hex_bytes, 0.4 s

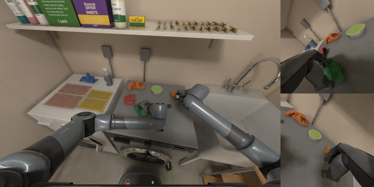R 274 519 428, -1 100 0, 8 0 100, 28, tips 17 24 124, 26 69 125, 6 69 125, -15 69 121. L 40 573 387, -8 99 12, 54 14 -83, 51, tips 17 -13 124, 27 -80 125, 6 -81 125, -16 -81 121. Base. Head 0 46. Camera 1477, 0 72 70, 100 0 0

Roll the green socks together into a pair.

800800800800800800B488008008008008008008008008008008008008028238F68F67F17F5759800800800800800800800800800800800800800800800800800
